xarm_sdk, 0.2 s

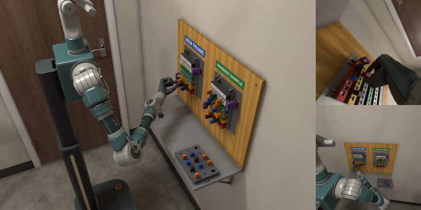R 540 -2 1117, 97 5 23, -5 100 1, 0, tips 15 35 124, 16 56 126, 6 45 63, -10 43 56, -22 41 51. Base. Camera 10 -1183 1974, 26 74 -62, 94 -35 -3
arm.set_servo_cartesian([539.6, -1.8, 1116.7, 2.8, 76.5, 5.8])
arm.set_gripper_position(1)
arm.move_thumb(14.8, 35.4, 124.1)
arm.move_index(16.1, 55.6, 126.0)
arm.move_middle(6.2, 45.2, 63.0)
arm.move_ring(-9.9, 43.1, 55.9)
arm.move_little(-21.6, 41.4, 51.2)
base.move(0.0, 0.0, 0.0)

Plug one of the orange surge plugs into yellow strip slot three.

arm.set_servo_cartesian([541.2, -2.4, 1115.9, 2.9, 76.5, 5.9])
arm.set_gripper_position(5)
arm.move_thumb(17.0, 52.7, 118.2)
arm.move_index(19.0, 37.6, 118.9)
arm.move_middle(6.2, 45.2, 62.9)
arm.move_ring(-10.0, 43.4, 55.7)
arm.move_little(-21.3, 41.4, 51.2)
base.move(0.1, -0.1, 0.0)
